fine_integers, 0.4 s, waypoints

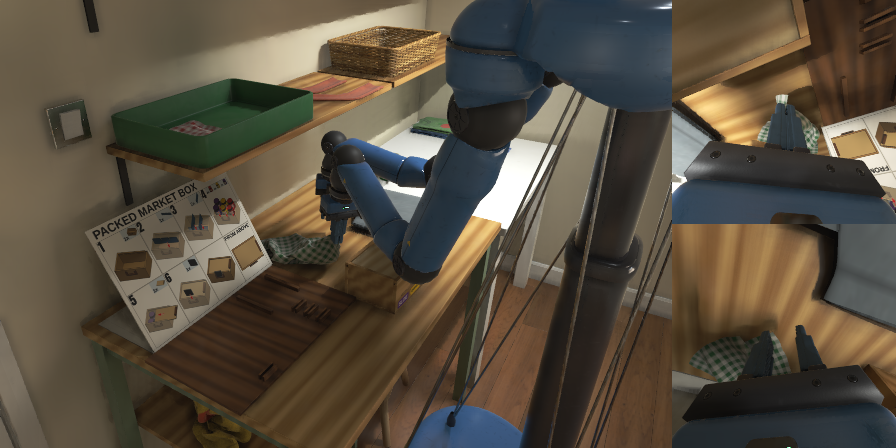R 613 -208 71, 5 2 -100, -86 -50 -5, 34. L 481 -23 123, 14 -2 -99, 56 82 6, 2. Base. Camera -124 996 815, 45 -75 -48, -86 -51 0
61259,-20760,7119,-26887,15494,-528,3354,48090,-2315,12296,8897,28609,327,174,0,0,0

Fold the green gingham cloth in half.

61954,-20262,7118,-27110,15092,-516,3354,47880,-2272,12280,9038,28642,305,76,-18,5,0
